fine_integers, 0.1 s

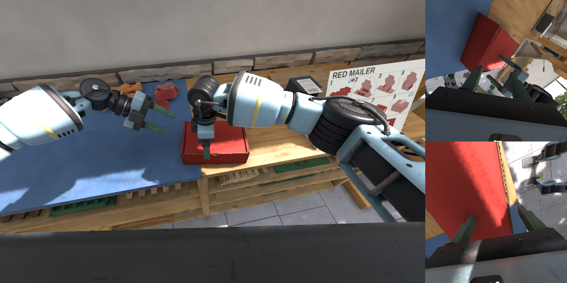R 502 10 94, -6 0 -100, -100 0 6, 92. L 549 142 157, 0 -82 -57, 32 -54 78, 58. Base. Head -1 53. Camera 171 -2 557, 60 -2 -80, -3 -100 0
50190,994,9360,21871,-21900,-698,9155,54918,14225,15715,21543,3475,-1868,5784,0,0,0,-255,9334

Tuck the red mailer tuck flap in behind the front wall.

50093,986,8828,21780,-21798,-888,9172,55024,14218,15614,21541,3479,-1882,5784,-1,4,1,-227,9326
